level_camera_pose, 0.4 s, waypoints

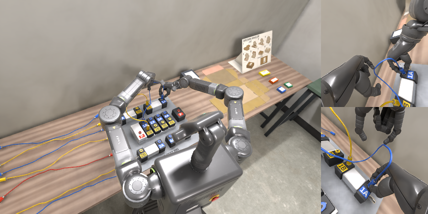R 110 966 924, -20 98 -9, -78 -10 62, 8, tips 15 34 124, 23 57 125, 6 56 125, -11 43 56, -22 42 51. L 25 861 912, 5 98 19, -23 19 -95, 31, tips 14 -15 119, 16 -80 120, 7 -43 71, -10 -41 62, -21 -40 56. Base. Camera 1863, 7 76 64, 100 -10 0
R528741481480598491422490562008t500500500i500500500m500500500r500500500l500500500 L506715478505598519477519405031t500500500i500500500m500500500r500500500l500500500 B500500500

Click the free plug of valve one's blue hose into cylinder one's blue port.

R528745480482598490422492562000t501521492i497485494m500492496 L506715478505598519477519405044t499508501i500492501m499499503r500500502l500500502
